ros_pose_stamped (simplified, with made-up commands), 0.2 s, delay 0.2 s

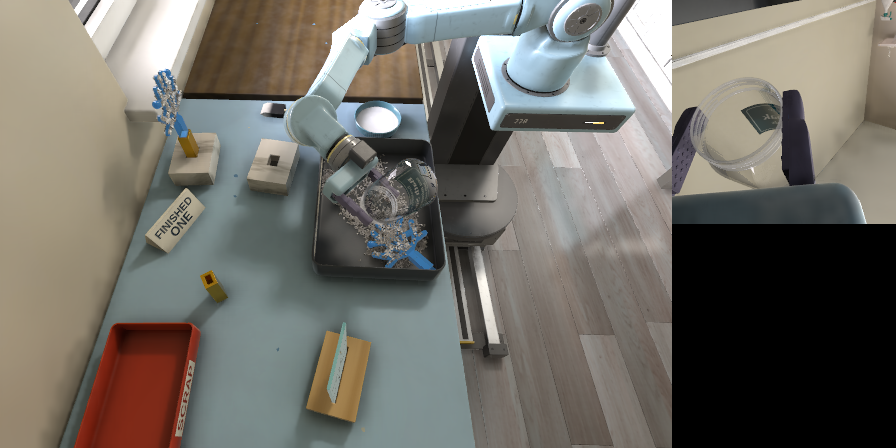R 505 -407 107, 65 73 -22, -75 66 -5, 61. Base. Camera 865 -498 614, -51 0 -86, -2 100 1
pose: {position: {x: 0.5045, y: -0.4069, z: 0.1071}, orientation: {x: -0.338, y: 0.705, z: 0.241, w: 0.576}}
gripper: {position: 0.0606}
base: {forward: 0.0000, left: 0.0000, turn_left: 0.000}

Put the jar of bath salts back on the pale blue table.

pose: {position: {x: 0.5072, y: -0.4034, z: 0.1127}, orientation: {x: -0.372, y: 0.762, z: 0.199, w: 0.492}}
gripper: {position: 0.0516}
